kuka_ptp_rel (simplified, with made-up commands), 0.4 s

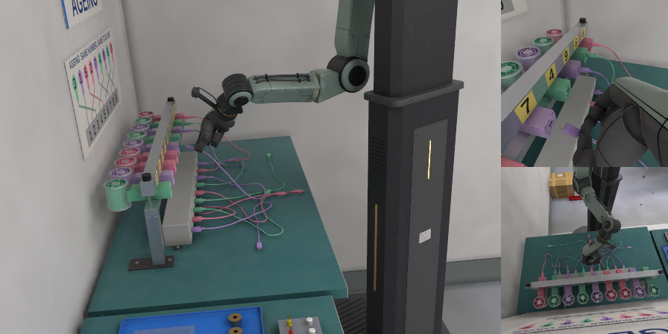R joints -81 1 96 -39 -85 124, 295 447 157, 18 49 -85, 85 -52 -12, 0, tips 22 45 129, 25 63 131, 9 54 76, -13 51 68. Torso joints 841. Base. Camera -1086 1090 713, 80 -47 -38, -53 -84 -7

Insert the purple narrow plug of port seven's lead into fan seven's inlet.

PTP_REL {A1 1.77, A2 4.42, A3 -1.36, A4 3.70, A5 -8.27, A6 -7.82}
SET_middle({middle_x 0.0, middle_y 0.0, middle_z 1.3})
